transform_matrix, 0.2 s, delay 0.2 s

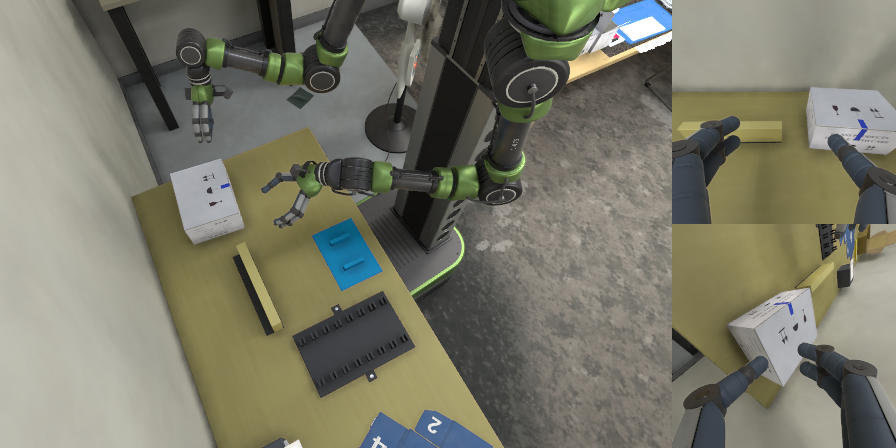R 544 -324 967, 40 67 -63, 32 54 78, 32, tips 0 -26 145, 12 23 147, -12 24 147. L 495 -22 973, 89 -11 -44, -16 -98 -8, 96, tips 0 57 146, 12 -55 146, -12 -56 147. Base. Camera 673 537 1963, -25 -38 -89, -84 55 0
right matrix: -0.861 0.319 0.397 0.544 0.509 0.542 0.669 -0.324 -0.002 0.778 -0.629 0.967; gripper: 0.032; thumb: 0.000 -0.026 0.145; index: 0.012 0.023 0.147; middle: -0.012 0.024 0.147
left matrix: 0.423 -0.162 0.892 0.495 -0.143 -0.984 -0.111 -0.022 0.895 -0.081 -0.439 0.973; gripper: 0.096; thumb: 0.000 0.057 0.146; index: 0.012 -0.055 0.146; middle: -0.012 -0.056 0.147
base: 0.000 0.000 0.000

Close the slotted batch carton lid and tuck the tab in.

right matrix: -0.860 0.315 0.401 0.541 0.509 0.533 0.675 -0.331 -0.001 0.785 -0.619 0.970; gripper: 0.043; thumb: 0.000 -0.031 0.145; index: 0.012 0.029 0.147; middle: -0.012 0.029 0.147
left matrix: 0.422 -0.161 0.892 0.495 -0.142 -0.984 -0.110 -0.022 0.895 -0.081 -0.438 0.973; index: 0.012 -0.056 0.146
